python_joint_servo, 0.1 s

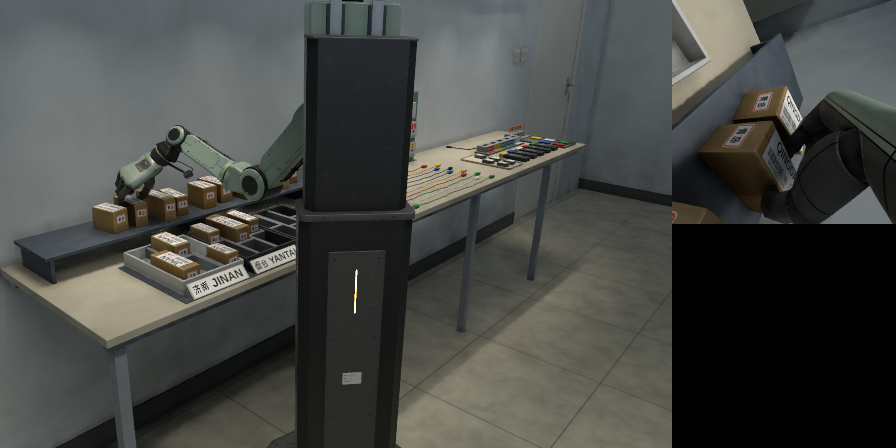R joints -47 36 73 34 -74 -95, 508 608 76, 44 37 -82, -64 77 0, 26, tips 20 25 149, 20 88 150, 7 53 89, -13 48 80. Torso joints 673. Base. Camera -1389 237 666, 93 -14 -34, -14 -99 3
arm.servo_j([-0.812, 0.637, 1.273, 0.602, -1.292, -1.650])
arm.gripper.move(0.026)
arm.move_thumb(0.020, 0.025, 0.149)
arm.move_index(0.020, 0.088, 0.150)
arm.move_middle(0.007, 0.053, 0.089)
arm.move_ring(-0.013, 0.048, 0.080)
torso.move(0.673)
base.move(0.000, 0.000, 0.000)

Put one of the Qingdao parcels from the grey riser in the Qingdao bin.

arm.servo_j([-0.812, 0.637, 1.275, 0.601, -1.294, -1.648])
arm.gripper.move(0.010)
arm.move_thumb(0.020, 0.034, 0.147)
arm.move_index(0.020, 0.077, 0.148)
arm.move_middle(0.008, 0.053, 0.085)
arm.move_ring(-0.013, 0.048, 0.076)
